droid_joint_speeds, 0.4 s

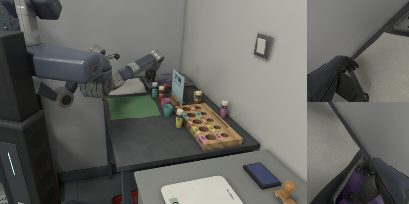R joints -8 74 56 47 -22 -79 -75, 714 -260 880, 15 -15 -98, 76 65 2, 62, tips 15 8 124, 22 85 125, 4 84 126, -13 85 122, -27 86 110. L joints -28 55 -3 74 -23 -98 40, 598 -8 911, 4 -5 -100, -95 -30 -3, 75, tips 15 -2 124, 21 -92 125, 4 -92 126, -13 -92 122, -28 -93 108. Torso joints 482. Base. Camera -693 -637 1451, 87 22 -44, 26 -96 3

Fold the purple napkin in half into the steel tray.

[0.00, 0.01, -0.01, -0.04, -0.02, 0.07, 0.08, 0.27, 0.000, -0.005, 0.000, -0.002, -0.006, 0.003, 0.000, 0.000, 0.000, 0.000, 0.000, 0.000, 0.000, 0.006, 0.000, 0.00, 0.00, 0.00, 0.00, 0.00, 0.00, 0.00, 0.22, 0.000, 0.000, 0.000, 0.000, 0.000, 0.000, 0.000, 0.000, 0.000, 0.000, 0.000, 0.000, 0.000, 0.000, 0.000, 0.000, 0.000, 0.000, 0.000]
